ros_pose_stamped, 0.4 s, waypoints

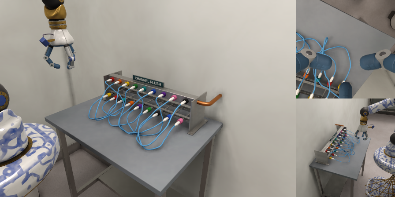R 362 105 295, 2 0 -100, 8 100 0, 40, tips 0 -28 132, 25 14 133, -24 14 133. Base. Camera -45 -648 511, 71 58 -41, 63 -78 0
pose: {position: {x: 0.3619, y: 0.1049, z: 0.2954}, orientation: {x: 0.039, y: 0.999, z: 0.001, w: 0.009}}
gripper: {position: 0.0403}
thumb: {thumb_x: 0.0000, thumb_y: -0.0281, thumb_z: 0.1325}
index: {index_x: 0.0246, index_y: 0.0144, index_z: 0.1329}
middle: {middle_x: -0.0241, middle_y: 0.0138, middle_z: 0.1326}
base: {forward: 0.0000, left: 0.0000, turn_left: 0.000}

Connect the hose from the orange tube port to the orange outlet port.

pose: {position: {x: 0.3530, y: 0.1031, z: 0.2991}, orientation: {x: 0.039, y: 0.999, z: -0.002, w: 0.001}}
gripper: {position: 0.0406}
thumb: {thumb_x: 0.0000, thumb_y: -0.0282, thumb_z: 0.1327}
index: {index_x: 0.0245, index_y: 0.0141, index_z: 0.1329}
middle: {middle_x: -0.0242, middle_y: 0.0137, middle_z: 0.1324}
base: {forward: -0.0001, left: 0.0000, turn_left: 0.000}
